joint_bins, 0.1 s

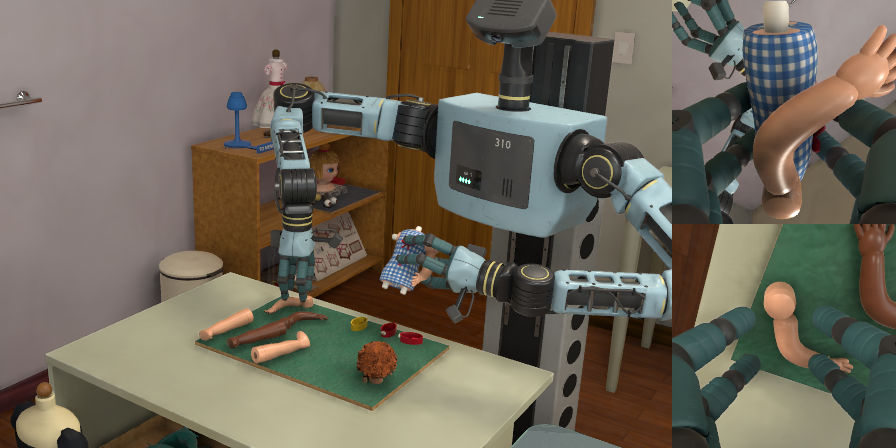R joints 102 61 -117 119 87 -72 19, 409 -238 45, 0 0 -100, 79 61 0, 35, tips 19 -26 131, 19 26 131, -19 25 131, -19 -25 131. L joints 5 63 -31 129 152 -25 127, 397 53 200, 30 -95 6, 66 26 71, 29, tips 18 23 130, 19 -22 131, -19 -21 131, -19 26 130. Torso joints 494. Base. Camera 1448 972 733, -65 -69 -32, -73 68 2

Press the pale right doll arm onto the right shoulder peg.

128 127 128 128 128 128 127 80 128 128 128 128 128 128 128 128 128 128 128 128 128 128 128 128 128 128 128 31 128 128 128 128 128 128 128 128 128 128 128 128 128 128 128 128
